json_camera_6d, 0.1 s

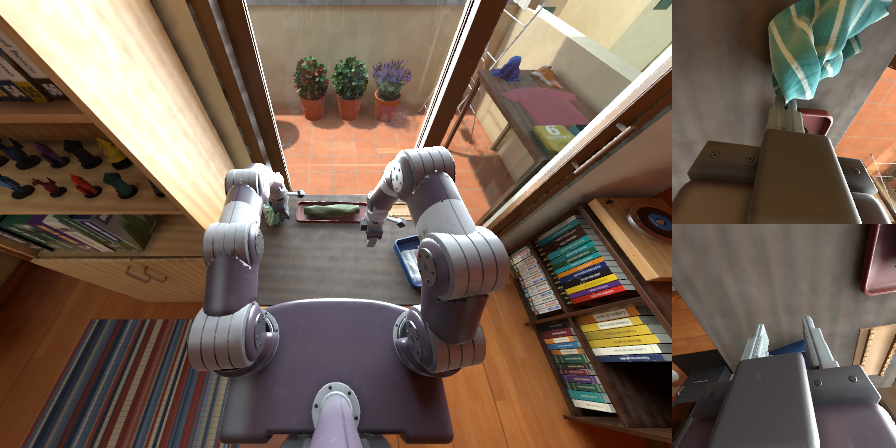R 131 53 856, 0 54 84, 0 -84 54, 46. L -226 -48 1003, 0 46 89, 3 -89 46, 3. Base. Head 0 57. Camera 891, 0 -54 -84
{"right": {"position": [0.131, 0.053, 0.856], "rotation": [-1.000, 0.001, 0.002, 0.000, -0.841, 0.541], "gripper": 0.046}, "left": {"position": [-0.226, -0.048, 1.003], "rotation": [-1.000, -0.028, 0.014, 0.031, -0.889, 0.457], "gripper": 0.003}, "base": [0.000, 0.000, 0.000], "head": [0.000, 1.001]}

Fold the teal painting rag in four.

{"right": {"position": [0.132, 0.053, 0.856], "rotation": [-1.000, 0.001, 0.002, 0.000, -0.841, 0.541], "gripper": 0.046}, "left": {"position": [-0.227, -0.051, 0.996], "rotation": [-0.996, -0.084, 0.040, 0.093, -0.885, 0.457], "gripper": 0.004}, "base": [0.000, 0.000, 0.000], "head": [-0.002, 1.001]}
